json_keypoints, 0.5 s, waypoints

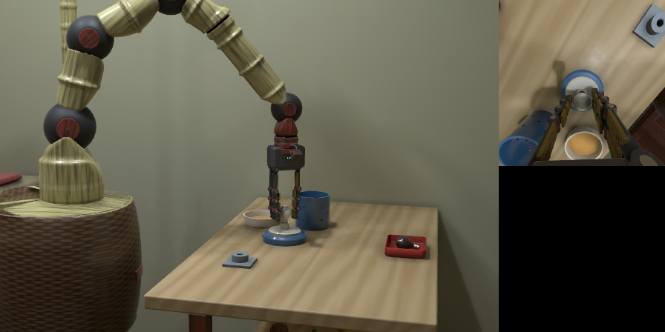R 569 138 959, 0 0 -100, -91 -42 0, 43. Camera 635 -1709 1404, -9 98 -17, 100 9 0
{"arm": {"points": [569.1, 138.1, 1078.8, 597.4, 151.0, 958.7, 540.6, 124.9, 958.8]}}

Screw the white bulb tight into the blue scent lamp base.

{"arm": {"points": [568.8, 137.7, 1079.1, 575.3, 161.1, 959.0, 561.6, 113.4, 959.2]}}
